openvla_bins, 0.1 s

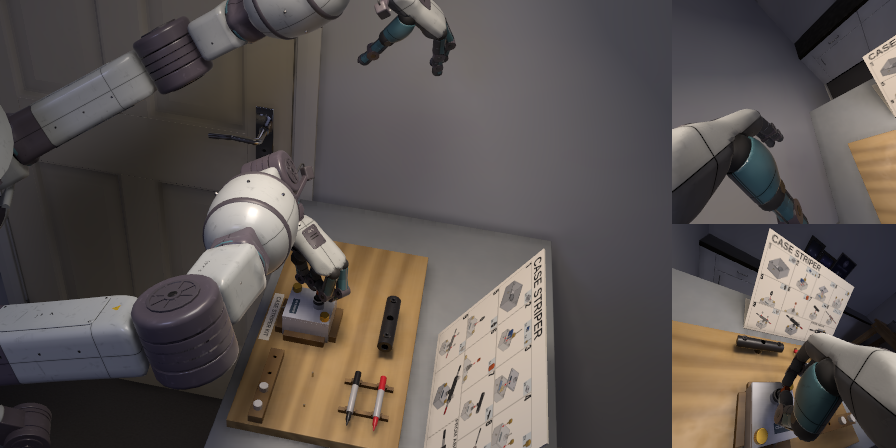R -32 133 1504, -8 76 65, 75 47 -46, 0, tips 24 42 133, 27 71 136, 9 55 80. L 123 -301 1470, -27 52 81, -95 -4 -30, 119, tips 21 14 152, 30 -130 154, 6 -130 154. Base. Camera 1157, 6 -78 -63

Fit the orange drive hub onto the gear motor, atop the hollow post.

128 128 128 128 128 128 2 128 128 128 128 128 128 128 128 128 128 128 128 128 128 128 255 128 128 128 128 128 128 128 128 128 128 128 128
